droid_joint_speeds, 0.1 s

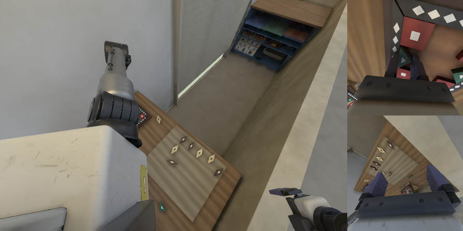R joints 84 29 -79 107 88 -99 78, 480 -80 1244, 0 0 -100, 0 -100 0, 94. L joints -41 81 -67 101 -40 -15 72, -133 503 853, -16 -12 -98, 78 60 -20, 30. Torso joints 538. Base. Camera 170 63 1668, 8 46 -88, 99 -16 0

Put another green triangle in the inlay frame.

[0.00, 0.00, 0.00, 0.00, 0.00, 0.00, 0.00, 0.00, 0.00, 0.00, 0.00, 0.00, 0.00, 0.00, 0.00, 0.52, 0.000, 0.000, 0.000, 0.00]
